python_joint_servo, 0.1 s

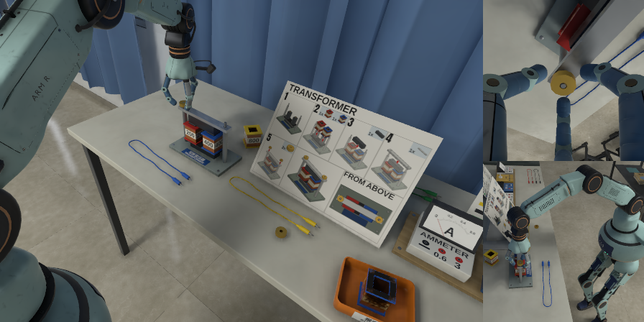R joints -5 47 60 0 65 -164, 632 62 964, 0 1 -100, -98 19 0, 43, tips 0 -29 147, 26 15 147, -26 15 146. Torso joints 288. Base. Camera -102 -390 1423, 73 24 -63, 36 -93 5
arm.servo_j([-0.094, 0.821, 1.053, -0.005, 1.142, -2.859])
arm.gripper.move(0.043)
arm.move_thumb(0.000, -0.029, 0.147)
arm.move_index(0.026, 0.015, 0.147)
arm.move_middle(-0.026, 0.015, 0.146)
torso.move(0.288)
base.move(0.000, 0.000, 0.000)

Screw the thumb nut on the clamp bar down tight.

arm.servo_j([-0.094, 0.818, 1.058, -0.005, 1.137, -2.880])
